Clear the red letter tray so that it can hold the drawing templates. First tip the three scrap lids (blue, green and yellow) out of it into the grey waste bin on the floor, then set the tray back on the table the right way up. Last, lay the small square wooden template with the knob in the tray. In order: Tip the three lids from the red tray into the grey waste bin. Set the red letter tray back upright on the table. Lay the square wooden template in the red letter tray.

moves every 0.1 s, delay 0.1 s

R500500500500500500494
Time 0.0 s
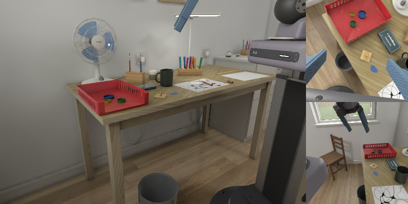C519 R520496441453587513510490599128e625407427

R497503501500501500500
R492507503500504501477
R484514507500508503500
R476521511501511505480
R471526513501513505500
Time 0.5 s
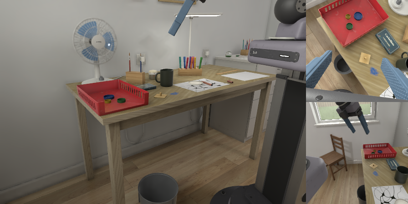C519 R514502445451585519521490597085e616406428

R469527513501514506500
R470527513501515506481
R471527513500515506500
R471528513500514506483
R470530514501515507500
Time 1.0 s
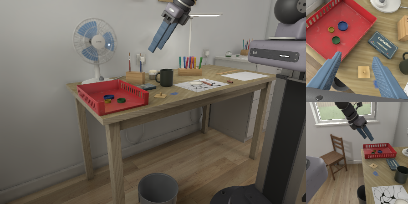C519 R498518452450580533548493588049e590410428

R469532515501516507495
R470534515501516507500
R472536515501517507500
R474537514501517507500
R477537513501516507500
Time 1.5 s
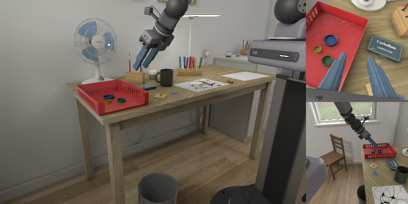C519 R482538459454574549573500569044e563426426

R483534512501514506500
R489529510501511505500
R494516506501506503500
hold
R500499500
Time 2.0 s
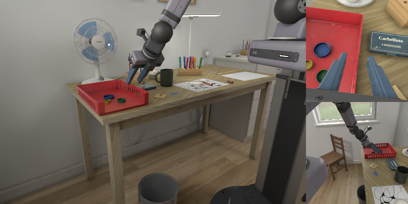C519 R477550464458571557583504556044e552438425

hold
R500501500
R498506502
R496512505500501500489
R495519509
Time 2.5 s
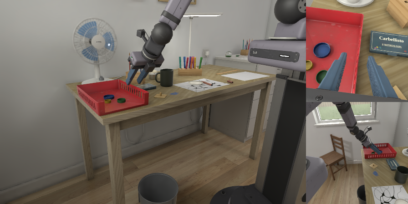C519 R476552464458571557583504555033e551441425

R494521510500500500489
R495518508
R496513505
R498507503
hold
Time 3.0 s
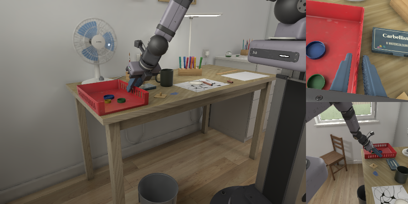C519 R474561468459571557583504555022e547448427

hold
R500499500500500500478
hold
hold
hold
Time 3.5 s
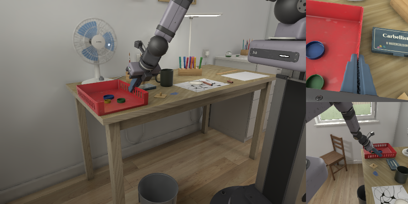C519 R474561468458571557583504555002e547448427

hold
hold
R501494498
R503488497500499499500
R506478493500497499500
R510468488501495499500
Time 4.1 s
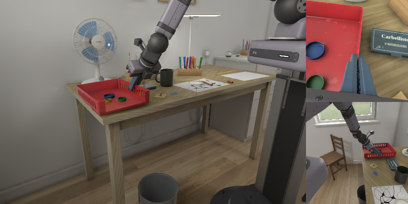C519 R475556467459572556582502557002e549443427

R515463482501493497500
R521462477501491496500
R525463473502490495500
R528466470503489494500
R531471468504488493500
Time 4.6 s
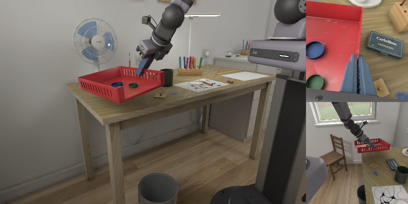C519 R487537454456574551570492571002e565424422

R533475468504487492500
R535479467505487491500
R536483467505488491500
R537489468506488491500
R538495470507488491500
